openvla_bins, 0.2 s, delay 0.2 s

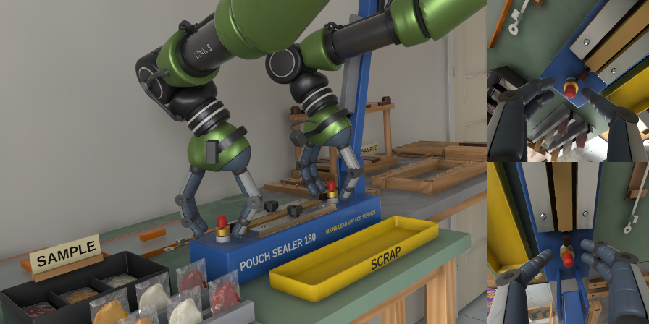R 156 49 908, 9 95 31, -70 -16 69, 40, tips 0 -30 145, 12 28 146, -12 28 146. L -36 95 741, -1 98 19, 98 5 -21, 40, tips 0 29 145, 12 -28 147, -12 -28 147. Base. Camera 292, -9 -98 -17

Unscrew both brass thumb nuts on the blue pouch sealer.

123 127 131 131 126 129 81 128 128 128 128 128 128 128 128 128 123 126 142 132 180 138 80 128 128 128 128 128 128 128 128 128 128 128 128
